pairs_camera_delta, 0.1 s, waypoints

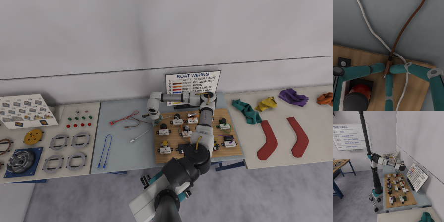R -93 100 1165, 0 46 89, 21 -87 45, 9, tips 0 -14 199, 7 5 198, -8 6 199. Base. Camera 1099, 0 -46 -89

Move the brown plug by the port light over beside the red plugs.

position x=-9 y=-7 z=-20 rotation rx=-0.2 ry=+0.0 rz=-0.1 grip=-9 thumb thumb_x=+0 thumb_y=+11 thumb_z=-4 index index_x=-6 index_y=-8 index_z=-3 middle middle_x=+9 middle_y=-11 middle_z=-5 | base forward=+0 left=+0 turn_left=+0.0
